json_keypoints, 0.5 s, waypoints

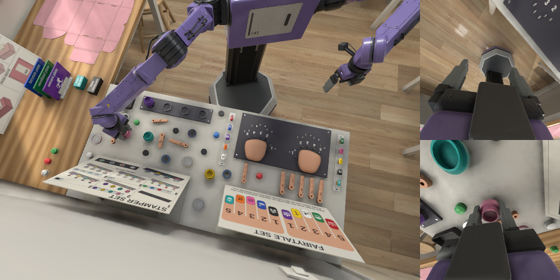R 416 -677 27, 0 0 -100, 81 -59 0, 42. L 400 227 165, 0 0 -100, 13 -99 0, 94. Base. Camera 793 -324 984, -29 2 -96, 14 99 -3
{"right": {"points": [415.7, -677.1, 147.1, 390.6, -658.5, 27.1, 440.7, -695.4, 27.0]}, "left": {"points": [399.4, 227.9, 285.3, 407.0, 170.9, 165.5, 392.1, 284.0, 165.0]}, "base": [0.0, 0.0, 0.000]}

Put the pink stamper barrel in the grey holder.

{"right": {"points": [379.3, -603.9, 178.5, 357.5, -588.7, 58.6, 400.5, -618.2, 58.4]}, "left": {"points": [399.5, 228.2, 285.3, 407.2, 171.2, 165.5, 392.2, 284.3, 165.1]}}
